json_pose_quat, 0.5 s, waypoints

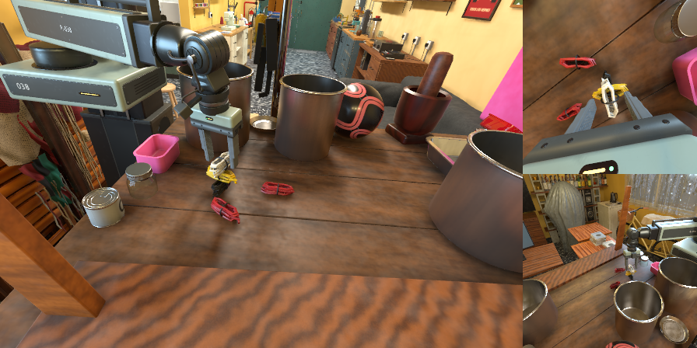R 232 517 99, -13 5 -99, -29 -96 -1, 62. Camera 761 667 447, -81 -7 -58, -13 99 7
{"arm": {"position": [0.232, 0.517, 0.099], "rotation": [0.014, -0.987, 0.146, 0.070], "gripper": 0.062}}

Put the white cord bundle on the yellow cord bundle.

{"arm": {"position": [0.232, 0.517, 0.157]}}
